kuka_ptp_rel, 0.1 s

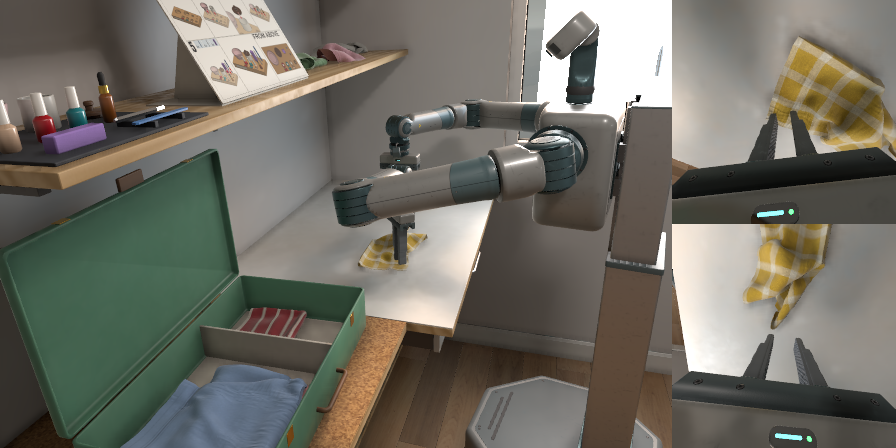R joints 85 32 -86 101 -94 92 -31, 607 -142 118, 0 0 -100, 99 15 0, 37. L joints 80 32 -96 118 77 -84 -46, 499 105 28, 0 0 -100, 73 -69 0, 24. Torso joints 684. Base. Camera -114 1412 738, 50 -78 -38, -85 -52 -7

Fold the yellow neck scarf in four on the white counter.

L: PTP_REL {A1 0.52, A2 0.24, A3 0.37, A4 0.35, A5 0.68, A6 -0.37, A7 0.01}
L: GRIP(38.0)
